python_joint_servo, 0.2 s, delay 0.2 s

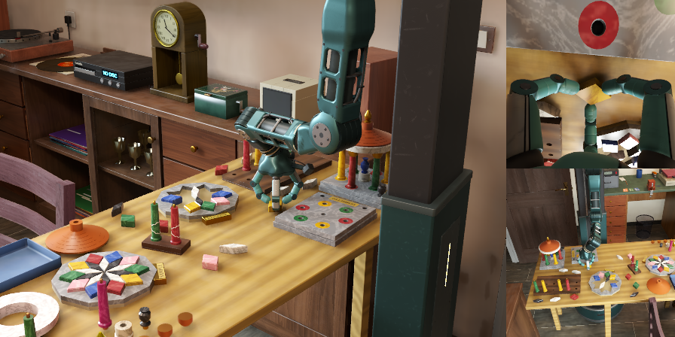R joints 14 -3 91 -39 -99 -76, 312 -128 850, 0 0 -100, 50 86 0, 36, tips 0 -26 137, 23 13 137, -22 13 137. Torso joints 834. Base. Camera -544 1320 1615, 50 -78 -37, -84 -54 0
arm.servo_j([0.241, -0.059, 1.590, -0.677, -1.723, -1.321])
arm.gripper.move(0.036)
arm.move_thumb(0.000, -0.026, 0.137)
arm.move_index(0.023, 0.013, 0.137)
arm.move_middle(-0.022, 0.013, 0.137)
torso.move(0.834)
base.move(0.000, 0.000, 0.000)

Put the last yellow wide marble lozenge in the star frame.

arm.servo_j([0.239, -0.063, 1.646, -0.684, -1.759, -1.360])
arm.gripper.move(0.021)
arm.move_thumb(0.000, -0.023, 0.135)
arm.move_index(0.018, 0.010, 0.133)
arm.move_middle(-0.017, 0.010, 0.133)
